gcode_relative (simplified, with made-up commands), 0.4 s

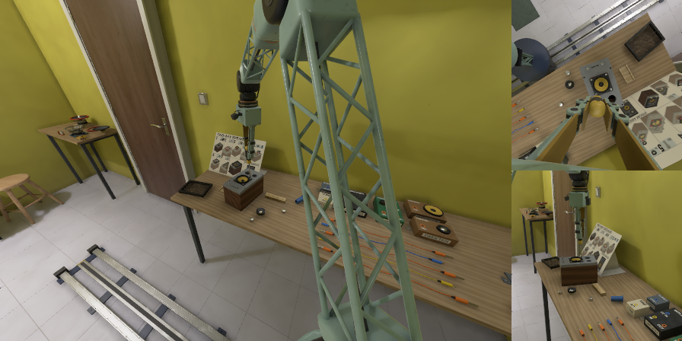R 824 -120 313, 0 0 -100, 100 3 0, 30. Base. Head -24 32. Camera 62 174 722, 77 -34 -54, -40 -92 0

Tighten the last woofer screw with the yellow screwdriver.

G91 G1 X-0.9 Y-0.3 Z-5.9 A0.0 B0.0 C6.8 S22.1
